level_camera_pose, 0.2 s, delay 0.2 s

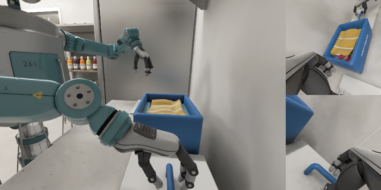R 53 226 212, 29 96 -4, 95 -29 -14, 30, tips 15 25 124, 21 69 125, 4 70 125. L -9 57 743, -8 99 7, -77 -10 63, 60, tips 15 -9 125, 21 -85 126, 4 -84 125. Base. Camera 292, 0 24 97, 100 0 0
R513556303529596496595471486030t500500500i500500500m500500500 L498514436492599507423490563060t500500500i500500500m500500500 B500500500

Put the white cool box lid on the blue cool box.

R513556303529596496595471486024t500504500i500495500m500495500 L498514436492599507423490563061t500501500
